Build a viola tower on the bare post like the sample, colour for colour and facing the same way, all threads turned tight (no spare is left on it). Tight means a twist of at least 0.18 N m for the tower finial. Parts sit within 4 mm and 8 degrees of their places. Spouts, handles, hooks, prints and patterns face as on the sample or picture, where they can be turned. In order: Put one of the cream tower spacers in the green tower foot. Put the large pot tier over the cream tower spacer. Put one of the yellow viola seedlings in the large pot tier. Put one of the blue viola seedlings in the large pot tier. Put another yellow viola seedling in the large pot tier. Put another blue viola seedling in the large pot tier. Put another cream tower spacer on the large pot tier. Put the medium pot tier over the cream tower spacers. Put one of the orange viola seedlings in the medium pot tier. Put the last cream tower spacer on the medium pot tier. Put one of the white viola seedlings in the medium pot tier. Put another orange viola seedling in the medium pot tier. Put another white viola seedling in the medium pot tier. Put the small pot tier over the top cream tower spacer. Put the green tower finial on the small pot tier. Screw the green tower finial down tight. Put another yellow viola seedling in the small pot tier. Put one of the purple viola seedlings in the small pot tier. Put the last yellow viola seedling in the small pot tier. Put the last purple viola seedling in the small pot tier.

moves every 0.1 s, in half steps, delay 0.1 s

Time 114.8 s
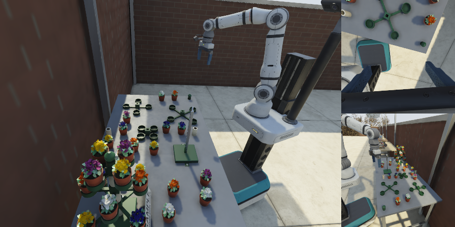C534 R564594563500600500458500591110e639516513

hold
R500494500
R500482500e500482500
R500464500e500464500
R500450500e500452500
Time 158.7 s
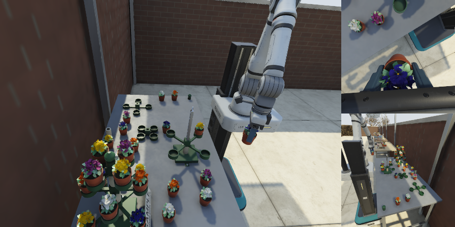C534 R591620394500600500537500593054e611496458

hold
hold
hold
R488512508 B500500500
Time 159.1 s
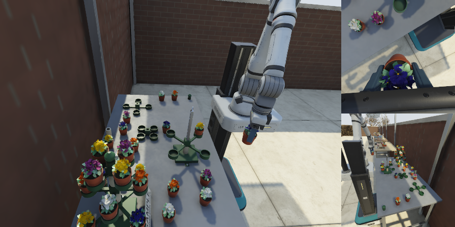C534 R591620394500600500536500593054e611496457

R471528517
R453548528
R442560534
R432570541500498500500
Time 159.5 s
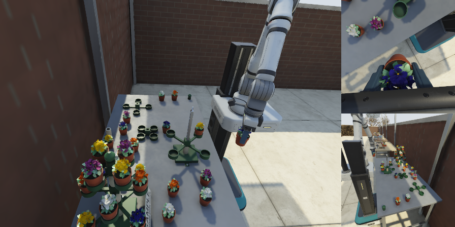C534 R584626398500600500536500593054e608496454

R425576543
R424578544
R424578544500498500500
R428574543
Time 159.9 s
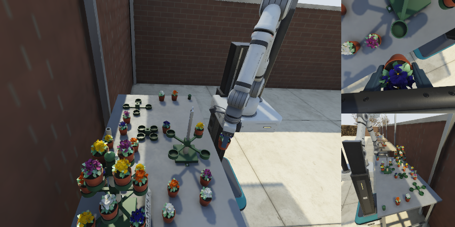C534 R570642406500600500535500594054e597501444

R432568538500498503500
R446554529500498503500
R460540523
R478520512
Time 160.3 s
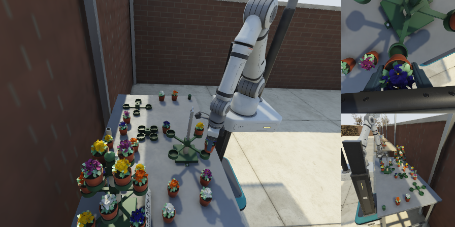C534 R557654413500600500534500594054e581508437

R492508506
hold
hold
hold
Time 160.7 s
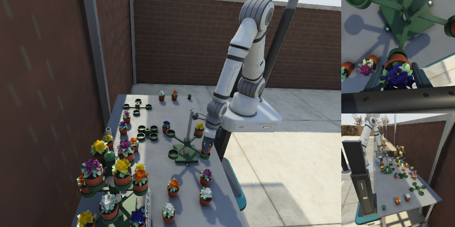C534 R556656414500600500534500594054e578510436

R501508499
R501518499
R501526499
R500526500
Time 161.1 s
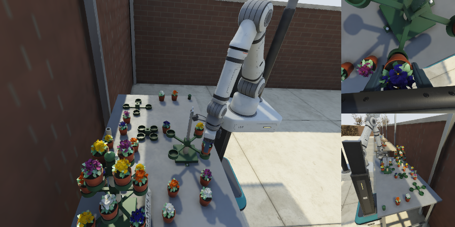C534 R556659414500600500534500594054e576512434

R500524500
R500520500
R500516500
R500512500499500501512
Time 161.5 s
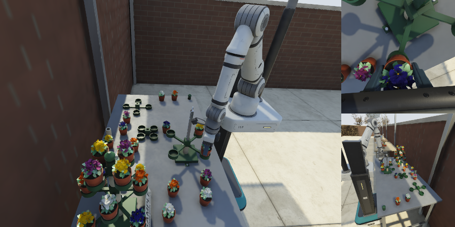C534 R556663414500600500534500594054e573515431

hold
hold
hold
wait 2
R500480500
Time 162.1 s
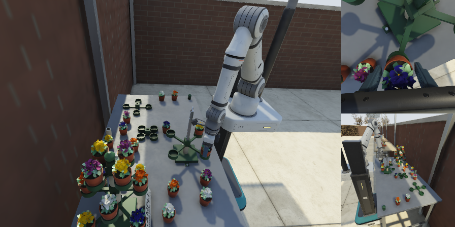C534 R556664414499600499534501594066e572516430

R500458500
R500434500
R497424500
R484428494501504499500
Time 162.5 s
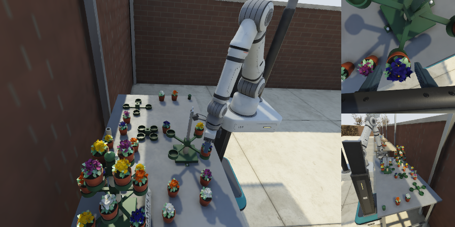C534 R556653414499600499534501594066e580508438

R467440489501506499512
R437462480500508500500
R414478473500508500500
R397498468500510500500
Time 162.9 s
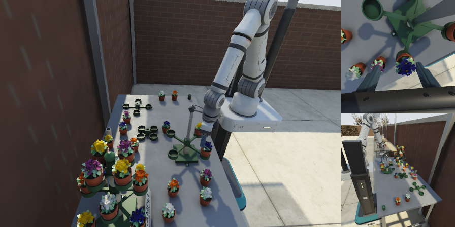C534 R547645411499600499538501593076e583505443

R391510465500512500500
R391524468500514500500
R392532469500516500500
R393538472501516501500
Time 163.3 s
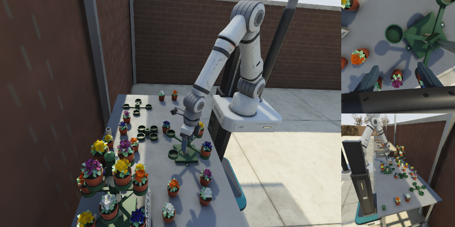C534 R526647404500600500546500589078e571512439

R391538474501514501500
R391536474499512501500
R390534475499510501500
R391534477499508501500
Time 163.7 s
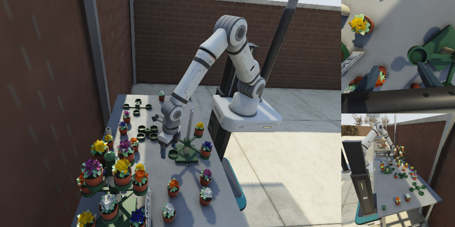C534 R504654399500600500554500584078e557524433

R394536476500506500500
R400536476
R408532479
R426526484
